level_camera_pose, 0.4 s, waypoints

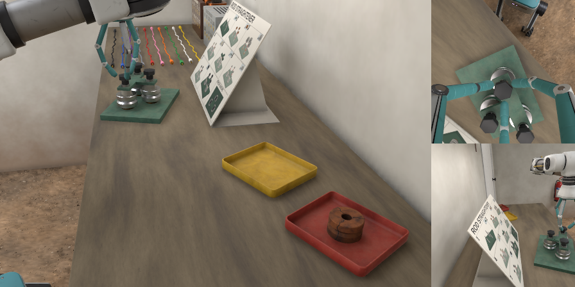R -251 346 1091, 0 100 0, -46 0 89, 37, tips 0 -25 199, 23 10 199, -20 14 199. Base. Camera 465, 0 46 89, 100 0 0
R437587523500600500454500589037t500500500i500500500m500500500 B500500500

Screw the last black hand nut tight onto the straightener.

R437574515500600500431500573055t500489501i509508501m489504501
